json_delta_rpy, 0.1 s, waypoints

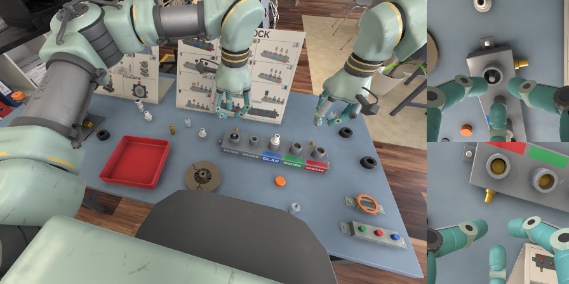R 524 -200 130, 0 0 -100, 24 97 0, 24, tips 0 -20 146, 17 10 146, -17 10 146. L 482 66 136, -1 -2 -100, 95 31 -1, 24, tips 0 20 146, 17 -10 146, -17 -10 146. Base. Head 14 52. Camera 100 18 485, 59 15 -79, 25 -97 0

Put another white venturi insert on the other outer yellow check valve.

{"right": {"position": {"x": -11.7, "y": 86.3, "z": -3.4}, "rotation": {"roll": 0.1, "pitch": 0.1, "yaw": 6.7}, "thumb": {"thumb_x": 0.0, "thumb_y": 0.5, "thumb_z": 0.1}, "index": {"index_x": -0.7, "index_y": -0.3, "index_z": -0.1}, "middle": {"middle_x": 0.7, "middle_y": -0.3, "middle_z": -0.1}}, "left": {"position": {"x": 7.7, "y": 91.2, "z": -2.2}, "rotation": {"roll": 0.1, "pitch": 0.5, "yaw": -0.1}, "grip": 0.16, "thumb": {"thumb_x": 0.0, "thumb_y": -0.7, "thumb_z": -0.1}, "index": {"index_x": 0.1, "index_y": -0.1, "index_z": 0.0}, "middle": {"middle_x": -0.1, "middle_y": -0.1, "middle_z": 0.0}}, "base": {"forward": 0.4, "left": -0.6, "turn_left": -0.1}, "head": {"pan": -0.7, "tilt": -0.6}}
